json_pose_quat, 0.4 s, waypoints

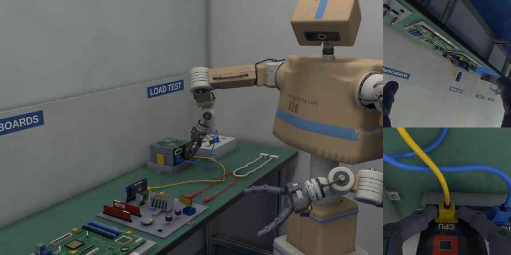R 225 -651 66, 22 -37 -90, 86 51 0, 25, tips 0 -21 146, 0 21 147. L 441 215 188, 83 -43 -35, 27 87 -42, 126, tips 0 75 146, 0 -74 147. Base. Camera 1032 1083 689, -41 -88 -25, -90 43 -2
{"right": {"position": [0.225, -0.651, 0.066], "rotation": [0.193, 0.483, 0.847, -0.111], "gripper": 0.025, "thumb": [0.000, -0.021, 0.146], "index": [0.000, 0.021, 0.147]}, "left": {"position": [0.441, 0.215, 0.188], "rotation": [0.507, 0.005, 0.823, -0.257], "gripper": 0.126, "thumb": [0.000, 0.075, 0.146], "index": [0.000, -0.074, 0.147]}, "base": [0.000, 0.000, 0.000]}

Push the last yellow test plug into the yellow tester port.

{"right": {"position": [0.223, -0.648, 0.074], "gripper": 0.033, "thumb": [0.000, -0.025, 0.146], "index": [0.000, 0.025, 0.146]}}
